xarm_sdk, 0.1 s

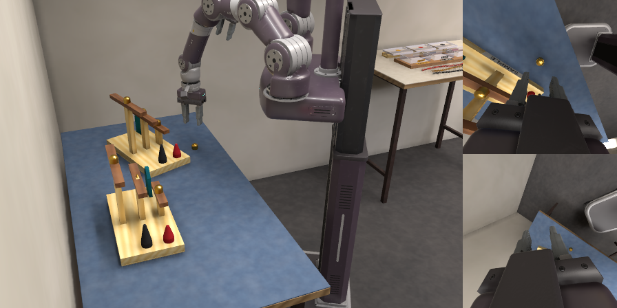R 353 -398 363, 28 -20 -94, -89 31 -33, 40. L 414 -78 120, -1 1 -100, -98 21 1, 44. Base. Camera -8 1460 845, 16 -86 -48, -98 -17 -1
right.set_servo_cartesian([353.4, -398.4, 363.1, -160.7, -5.2, -111.2])
right.set_gripper_position(362)
left.set_servo_cartesian([414.2, -78.1, 120.1, 179.4, 0.6, -102.0])
left.set_gripper_position(400)
base.move(0.0, 0.0, 0.0)

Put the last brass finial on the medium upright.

right.set_servo_cartesian([353.1, -398.0, 363.2, -160.7, -5.2, -111.2])
left.set_servo_cartesian([415.1, -74.8, 85.2, 179.7, 0.4, -101.7])
